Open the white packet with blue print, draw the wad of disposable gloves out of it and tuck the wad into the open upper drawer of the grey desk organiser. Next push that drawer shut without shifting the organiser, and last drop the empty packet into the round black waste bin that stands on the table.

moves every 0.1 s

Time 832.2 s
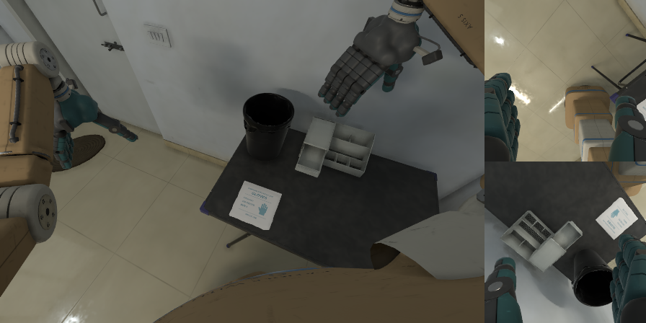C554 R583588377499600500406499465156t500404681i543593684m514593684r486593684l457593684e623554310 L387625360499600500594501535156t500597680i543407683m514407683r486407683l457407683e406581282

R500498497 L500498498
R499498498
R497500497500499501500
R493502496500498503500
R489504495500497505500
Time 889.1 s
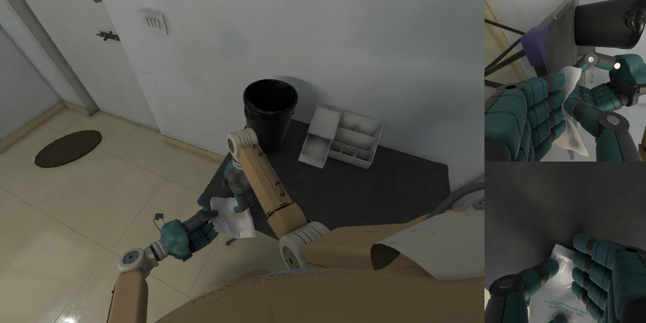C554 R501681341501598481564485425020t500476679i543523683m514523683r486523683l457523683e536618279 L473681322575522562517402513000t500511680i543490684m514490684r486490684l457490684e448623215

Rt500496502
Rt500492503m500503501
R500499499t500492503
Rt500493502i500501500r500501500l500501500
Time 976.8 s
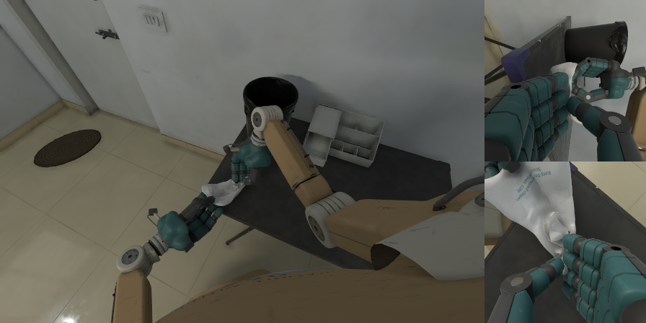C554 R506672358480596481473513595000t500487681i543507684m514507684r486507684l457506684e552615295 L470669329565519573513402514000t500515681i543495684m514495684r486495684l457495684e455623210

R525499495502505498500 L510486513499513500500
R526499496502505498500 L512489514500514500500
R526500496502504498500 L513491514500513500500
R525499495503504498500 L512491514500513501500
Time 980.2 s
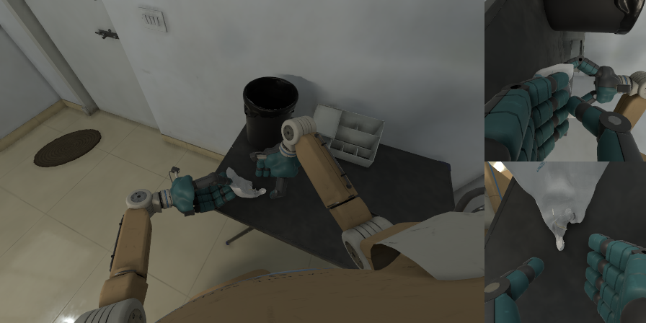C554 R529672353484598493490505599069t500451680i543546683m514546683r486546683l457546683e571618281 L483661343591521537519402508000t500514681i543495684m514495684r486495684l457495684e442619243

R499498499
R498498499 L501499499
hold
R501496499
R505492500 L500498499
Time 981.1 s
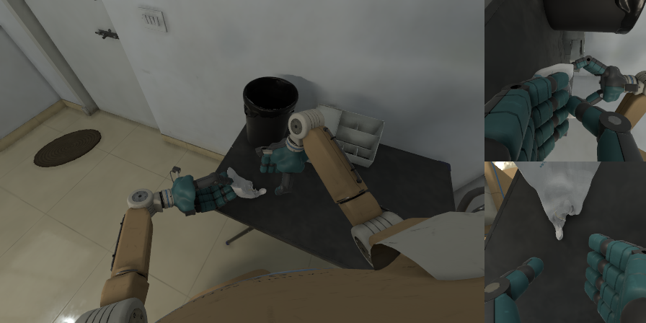C554 R534667354484598493490505599069t500451680i543546683m514546683r486546683l457546683e577616284 L484661344591521537519402508000t500514681i543495684m514495684r486495684l457495684e442619243

R512482507501491500500 L498474500500503501500
R511482509502489500500 L498472500500503501500
R511482509502487501500 L498471500500503500500
R511482509502487501500 L498470499500504500500
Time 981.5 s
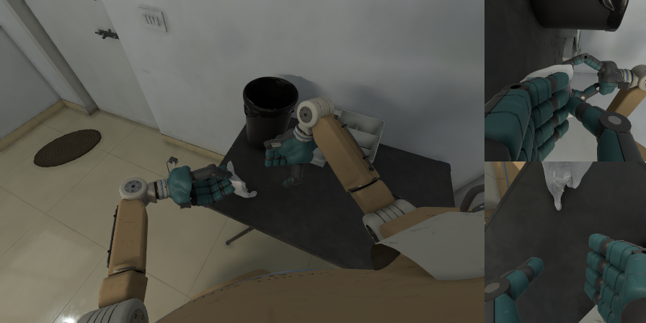C554 R540659358484598493473503596070t500451680i543546683m514546683r486546683l457546683e584612289 L484649344592523533521403508000t500514681i543495684m514495684r486495684l457495684e443619243

R509487507502490500500 L498470500500504500500
L498471500500504501500
L498472500500504501500
L498471500500504500500
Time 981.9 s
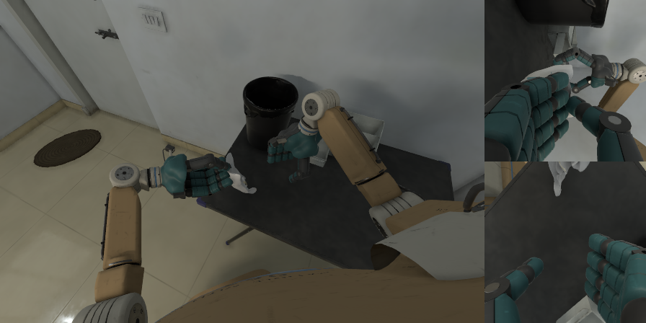C554 R542656360484599493465501594070t500451680i543546683m514546683r486546683l457546683e586610292 L483637344593525528524403507000t500514681i543495684m514495684r486495684l457495684e441618245

L499478500
L499489499
L500497498
hold
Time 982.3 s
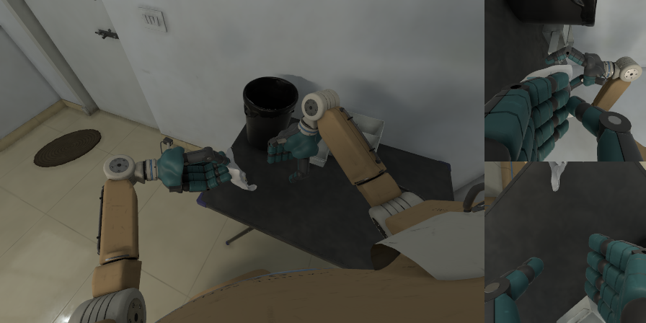C554 R542656360485599493465501594070t500451680i543546683m514546683r486546683l457546683e586610292 L483632345593525526524403507000t500514681i543495684m514495684r486495684l457495684e441617247

hold
hold
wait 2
R499497498
hold
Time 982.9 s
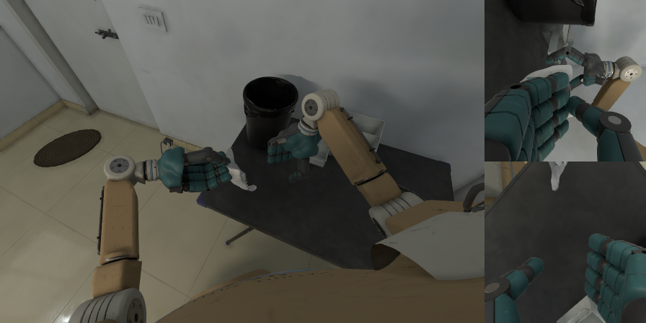C554 R542656360485599493465501594070t500451680i543546683m514546683r486546683l457546683e586610292 L483632345594524526523403507000t500514681i543495684m514495684r486495684l457495684e441617247

hold
R499499498500500501500t500501500
R496500497498501507500t500505500i500494500m500494500r500494500l500494500
R492501496496502514500i500490500m500490500r500490500l500490500
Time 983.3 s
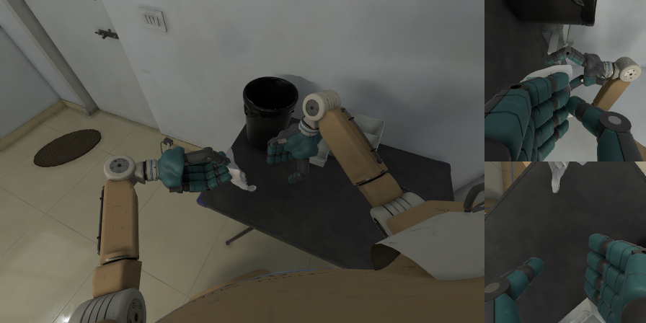C554 R541656360480598492466501594068t500452680i543546683m514546683r486546683l457546683e588609291 L483632345594524526523403507000t500514681i543495684m514495684r486495684l457495684e441617247

R491501496496503517500t500505500i500495500m500495500r500495500l500495500
R491500496496504517500t500505500i500495500m500495500r500495500l500495500
R490500495496504517500t500505500i500497500m500497500r500497500l500497500
R490501495496503517500t500505500
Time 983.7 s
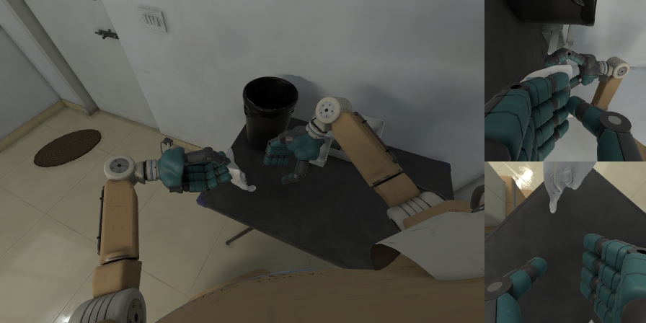C554 R536657358457589487470499595056t500457680i543538684m514538684r486538684l457538684e595606290 L483632345594524526523403507000t500514681i543495684m514495684r486495684l457495684e441617247

R490502496495503517500t500505500
R490501496495503518500t500502500
R490501496496504517500t500504500i500498500m500498500r500498500l500498500
R491502495496504517500t500501500i500499500m500499500r500499500l500499500
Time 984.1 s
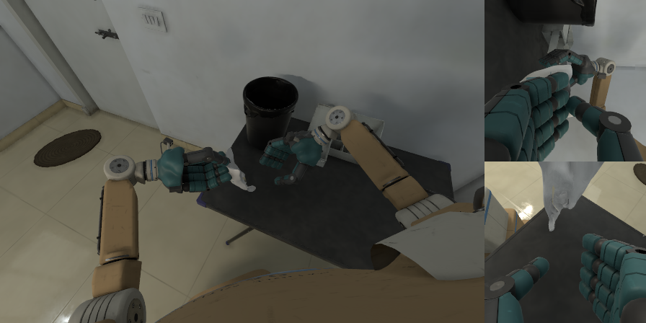C554 R532658357435574484475499597051t500460680i543536684m514536684r486536684l457536684e598606288 L483632345594524526523403507000t500514681i543495684m514495684r486495684l457495684e441617247

R490502495496503517500
R490502495496503517500
R489502496496504516500
R490502495496504515500
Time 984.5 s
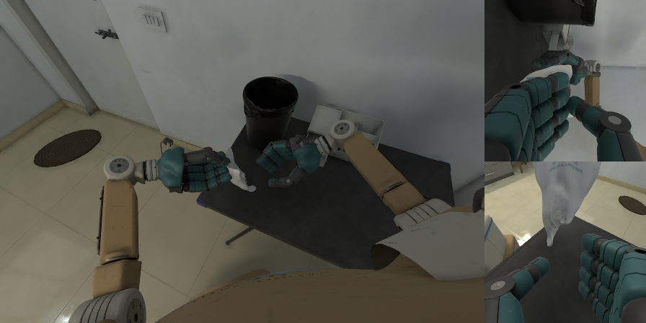C554 R527659356418555484480499598049t500461680i543536683m514536683r486536683l457536683e597607286 L483632345593524526523403507000t500514681i543495684m514495684r486495684l457495684e441617247

R493500497498502510500
hold
hold
hold
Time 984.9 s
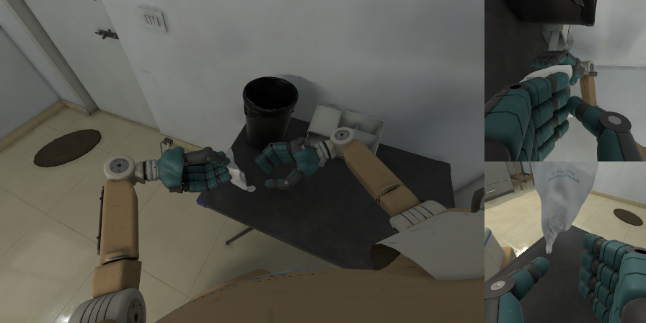C554 R525660355413546484482499598049t500461680i543536683m514536683r486536683l457536683e595608286 L483632345594524526523403507000t500514681i543495684m514495684r486495684l457495684e441617247

R502496496493503501500t500495500i500506500m500506500r500506500l500506500 L499494498501502497500
R504493494486505502500t500489500i500511500m500511500r500511500l500511500 L498489497501503494500
R505491493484506503500t500484500i500516500m500516500r500516500l500516500 L497487497502504493500
R504491493484506503500t500481500i500518500m500518500r500518500l500518500 L497487497502504493500
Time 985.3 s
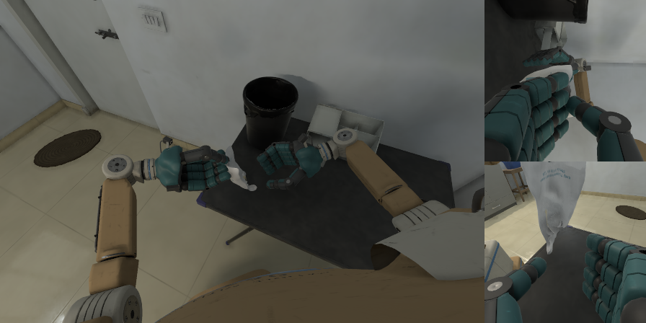C554 R527658354411541483488515598066t500454681i543545684m514545684r486545684l457545684e596607285 L482629344596517522517402504000t500514681i543495684m514495684r486495684l457495684e438616249

R504492493484506503500t500482500i500516500m500516500r500516500l500516500 L497488497501504492500
R504491493484506504500 L498488497501504492500
R504491493484506504500 L498488497502504493500
R504492493484505504500 L498488496502503493500
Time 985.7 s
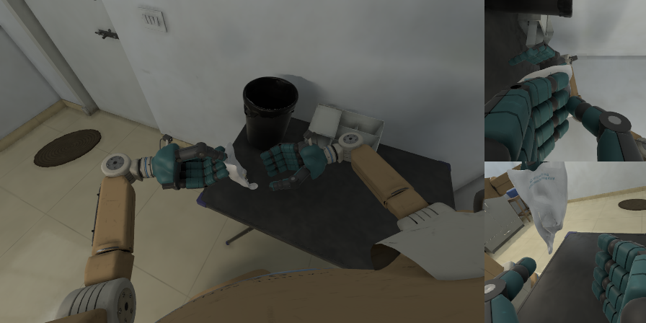C554 R529654351407533483496538592096t500438681i543560684m514560684r486560684l457560684e598607284 L481624343598506517506400502000t500514681i543495684m514495684r486495684l457495684e435615252

R504491493485505503500 L498488496502503492500
R504491493485506503500 L497488497502503493500
R504491492484506504500 L498492498501502496500
R504491492484506504500
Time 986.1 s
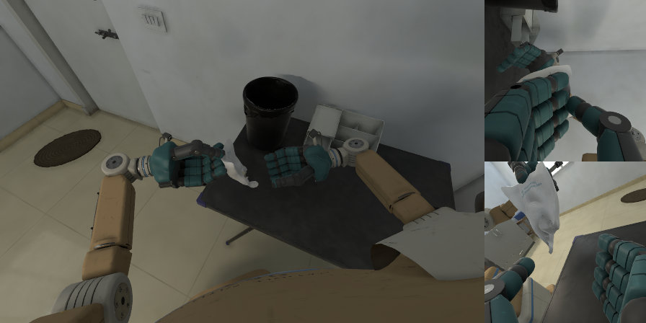C554 R531651349404524484501559581099t500436681i543561684m514561684r486561684l457561684e600607281 L481620343599497513497400499000t500514681i543495684m514495684r486495684l457495684e434614253

R504491493485506504500
R504491493485506503500
R504492493484506503500
R503491493484506504500
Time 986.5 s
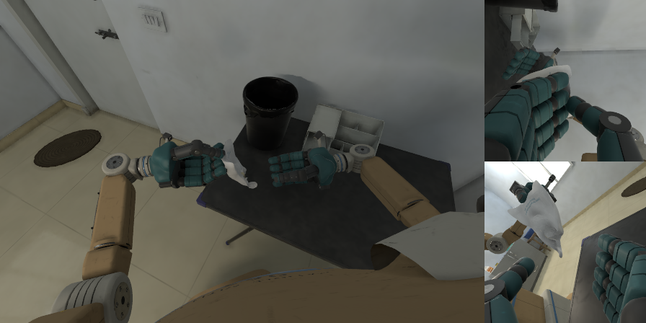C554 R532648346402516488505577564099t500436681i543561684m514561684r486561684l457561684e603607277 L481620343599497513497400500000t500514681i543495684m514495684r486495684l457495684e434614254

R503491492484506504500
R504491492484506504500
R504491492484506504500
R504491493485506504500
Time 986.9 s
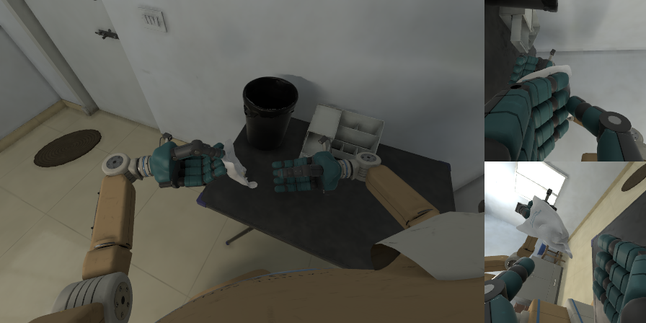C554 R534645344401509494505589546099t500436681i543561684m514561684r486561684l457561684e606606271 L481620343599497513497400500000t500514681i543495684m514495684r486495684l457495684e434614254

R504491493485506504500
R504491492484506503500
R504491493484506503500
R504491492485506504500
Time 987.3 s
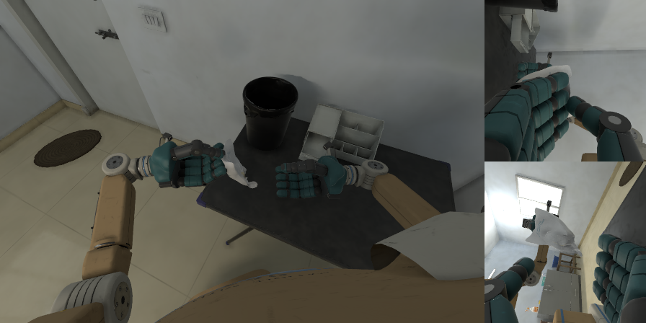C554 R536641341400504502504598520099t500436681i543561684m514561684r486561684l457561684e609605264 L481620343599497513497400500000t500514681i543495684m514495684r486495684l457495684e433614254

R504491492485506504500
R503491493486506503500
R502494495491503502500
hold
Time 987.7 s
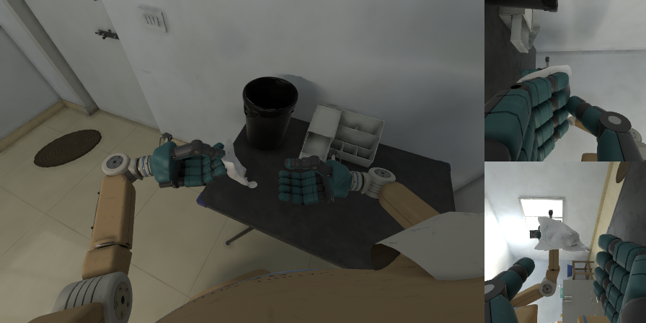C554 R537639339400500510500600500099t500436681i543561684m514561684r486561684l457561684e612603258 L481620343599497513497400499000t500514681i543495684m514495684r486495684l457495684e433614254

L499498499
R499498499
hold
hold
hold
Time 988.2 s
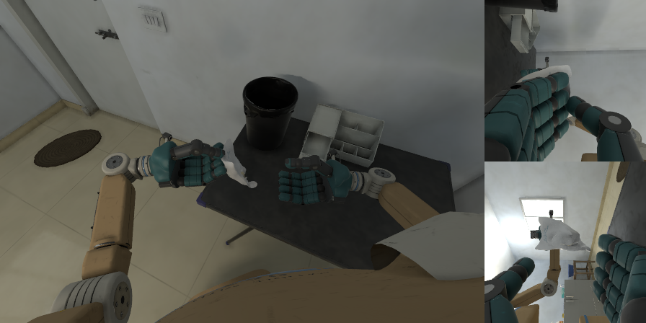C554 R537639339400500510500600500099t500436681i543561684m514561684r486561684l457561684e612603258 L480620343599497513497400500000t500514681i543495684m514495684r486495684l457495684e433614254

hold
R486505501
R472512503
R465513503
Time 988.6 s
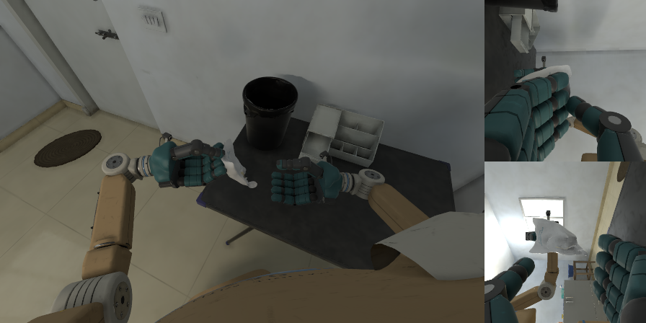C554 R532642340400500509500600500099t500436681i543561684m514561684r486561684l457561684e607607259 L480620343599497513497400500000t500514681i543495684m514495684r486495684l457495684e433614254

R466510503
R466506503
R466502502
R466499502
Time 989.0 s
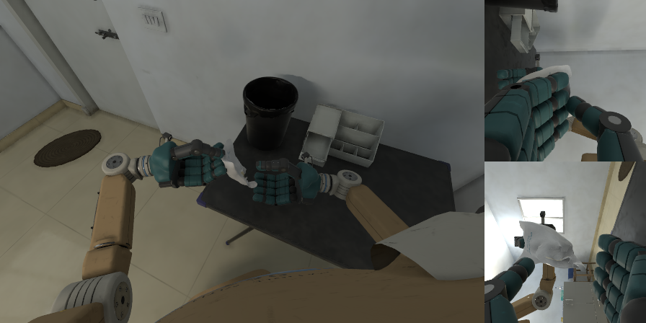C554 R515645342400499509499600500099t500436681i543561684m514561684r486561684l457561684e596614260 L481620343599497513497400500000t500514681i543495684m514495684r486495684l457495684e434614254

R468498502500501499500t500502500i500497500m500497500r500497500l500497500
R474494502t500508500i500492500m500492500r500492500l500492500
R481490501t500511500i500488500m500488500r500488500l500488500
R489485499t500511500i500488500m500488500r500488500l500488500
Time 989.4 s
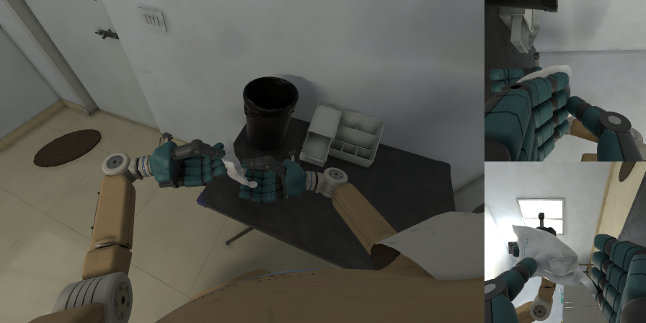C554 R506644343401500510500600500088t500441681i543554684m514554684r486554684l457554684e589617259 L481620343599497513497400500000t500514681i543495684m514495684r486495684l457495684e434614254

R494480499t500512500i500488500m500488500r500488500l500488500
R498479499t500512500i500488500m500488500r500488500l500488500
R499478498t500512500i500488500m500488500r500488500l500488500
R500479498t500512500i500488500m500488500r500488500l500488500
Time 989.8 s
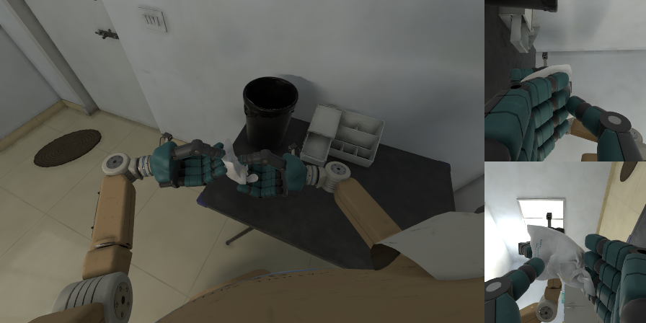C554 R504635343401501510501600500059t500454681i543539684m514539684r486539684l457539684e591616258 L481620343599497513497400499000t500514681i543495684m514495684r486495684l457495684e434614254

R499478498t500512500i500494500m500494500r500494500l500495500
R499478499t500511500i500494500m500494500r500494500l500494500
R499479499t500506500i500496500m500496500r500496500l500496500
R499480498t500502500i500499500m500499500r500499500l500499500
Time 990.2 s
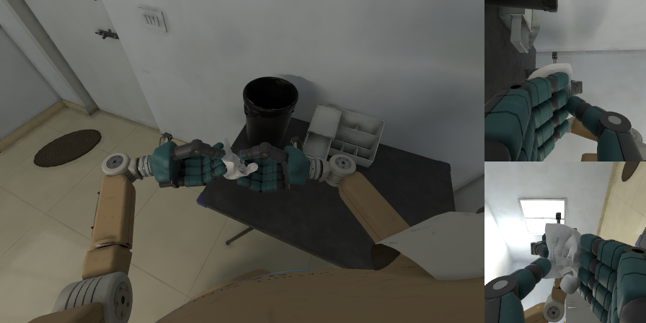C554 R504626343401501510501600500042t500464681i543532684m514532684r486532684l457532684e595614258 L481620343599497513497400500000t500514681i543495684m514495684r486495684l457495684e434614254

R499481498t500506498i500497499m500497499r500497499l500497499
R499487499t500503500i500498500m500498500r500498500l500498500
R499494499t500504499
Rt500507498i500497499m500497499r500497499l500497499
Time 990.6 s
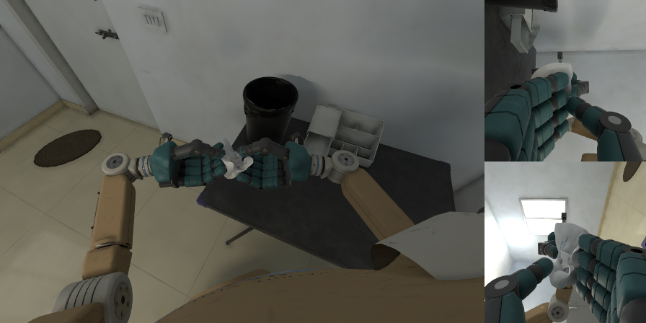C554 R504623343401501510501600500037t500467680i543530684m514530684r486530684l457530684e597613258 L481620343599497513497400500000t500514681i543495684m514495684r486495684l457495684e434614254

Rt500499500i500499500m500499500r500499500l500499500
Rt500499501
Rt500497501i500501500m500501500r500501500l500501500
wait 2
R512500498t500496500i500504500m500504500r500504500l500504500 L500499498
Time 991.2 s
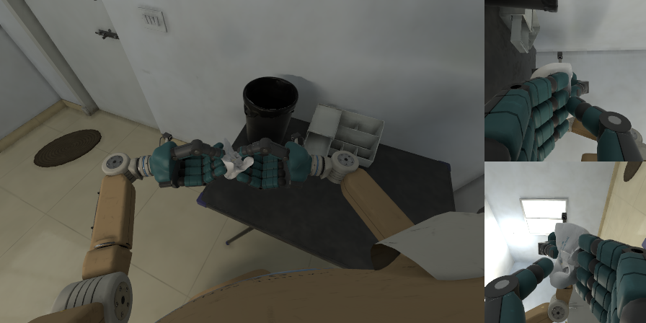C554 R504622343401500510500600500038t500467680i543531683m514531683r486531683l457531683e597613258 L481620343599497513497400500000t500514681i543495684m514495684r486495684l457495684e434614254

R524502496 L500500498
R529503495 L500501499
R528502495i500501500m500501500r500501500l500501500 L500501499
R527502496 L499501499
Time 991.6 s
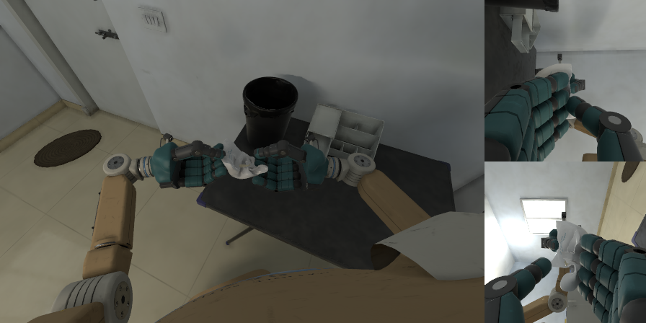C554 R517624342401501510501600500044t500464680i543534683m514534683r486534683l457534683e606608257 L481621343599497513497400500000t500514681i543495684m514495684r486495684l457495684e433614254

R527503496 L499502498
R526502496 L499507499500498501500
R524502496 L499513499499496503500
R518502497501499501500 L499520500499493504500
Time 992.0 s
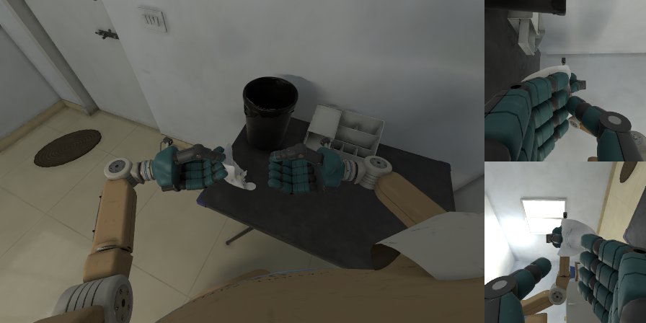C554 R528626341401500510500600500045t500463680i543534683m514534683r486534683l457534683e614602257 L481626343599500517500400500000t500514681i543495684m514495684r486495684l457495684e434614253

R512501498502499500500 L498526500499491505500
R508501498502498499500 L498529500498490506500
R507501499503497499500 L498529500498490506500
R506502500504497499500 L498528498498490506500
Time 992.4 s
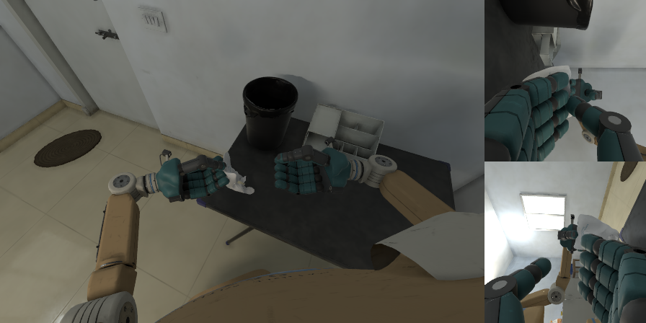C554 R532627341400501507501600504045t500463680i543534683m514534683r486534683l457534683e615600259 L480639344595509531508400503000t500514681i543495684m514495684r486495684l457495684e437618246

R505502500505496498500 L497527496499490505500
R503503500507495497500 L496525493499489504500
R502503500508494497500 L494524490499488503500
R501503501508493497500 L493524487499488502500
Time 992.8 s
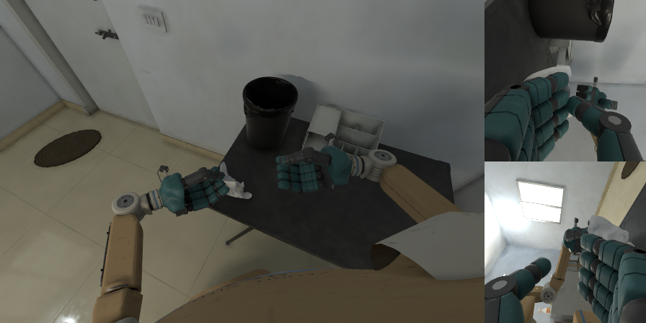C554 R534629341400504499504599514045t500463680i543534683m514534683r486534683l457534683e615600263 L478651342588515546513401507000t500514681i543495684m514495684r486495684l457495684e441621236

R500503501509492496500 L492523485499488501500
R499504502511492495500 L492522485499488501500
R498505503512491495500 L492522485499488501500
R497505503513490495500 L493521486500489501500
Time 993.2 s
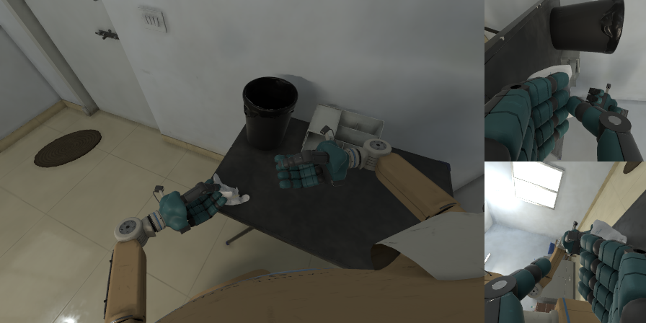C554 R534631343401512488507595531045t500463680i543534683m514534683r486534683l457534683e613601271 L474662336578517560513401510000t500514681i543495684m514495684r486495684l457495684e447623224

R495505503513489494500 L493520486500490500500
R494505503514489494500 L494517487500491500500
R494505503514489494500 L494516488499491500500
R494504502513490495500 L495515489500491500500
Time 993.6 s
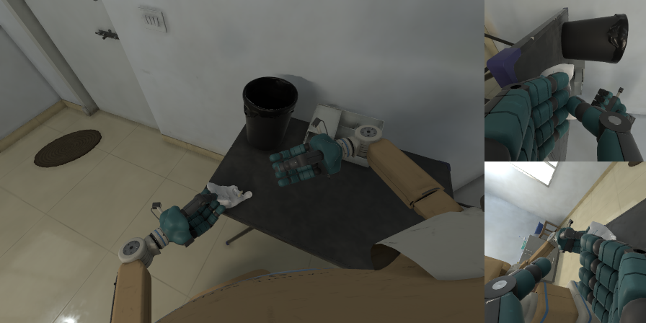C554 R532635344406523475508586551045t500463680i543534683m514534683r486534683l457534683e609602279 L472669331569517570512401512000t500514680i543495684m514495684r486495684l457495684e451623215

R495503502511491495500 L495515489500491501500
R495503502511492495500 L495513490500491500500
R495503502511492495500 L496511491500492500500
R495503502510492496500 L496511491500493500500
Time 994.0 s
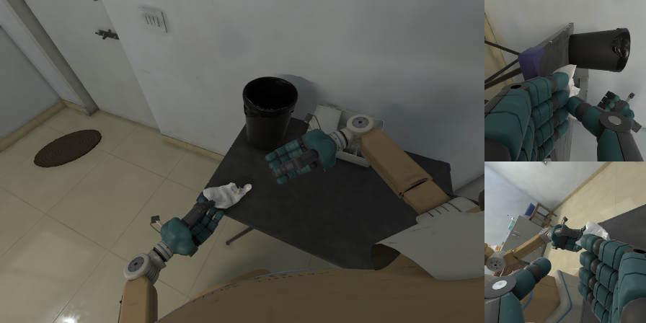C554 R530637345411534468506576565045t500463680i543534683m514534683r486534683l457534683e605602285 L470676327560517578511402514000t500514680i543495684m514495684r486495684l457495684e455622210

R495502502510492496500 L496510492500494500500
R494503502510492496500 L498506494500496500500
R494503501511492495500
R495503502511492495500
